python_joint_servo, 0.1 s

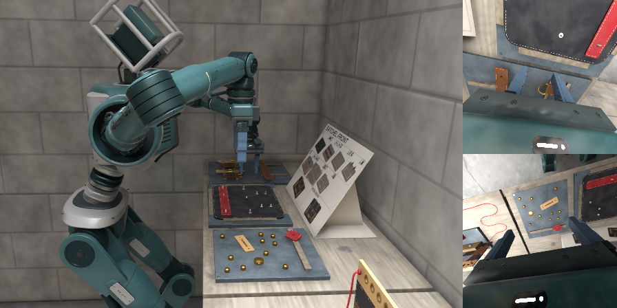R joints 140 62 -112 122 -59 97 -122, 333 -251 284, 0 0 -100, 0 100 0, 110. L joints 91 62 -102 110 87 -79 -41, 422 284 57, 0 -1 -100, -100 0 0, 48. Torso joints 322. Base. Camera 244 -1192 539, 7 96 -27, 100 -7 2
right.servo_j([2.441, 1.076, -1.961, 2.135, -1.034, 1.694, -2.128])
right.gripper.move(0.110)
left.servo_j([1.584, 1.084, -1.781, 1.927, 1.511, -1.376, -0.721])
left.gripper.move(0.048)
torso.move(0.322)
base.move(0.000, 0.000, 0.000)

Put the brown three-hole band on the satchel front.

left.servo_j([1.572, 1.115, -1.759, 1.756, 1.537, -1.381, -0.925])
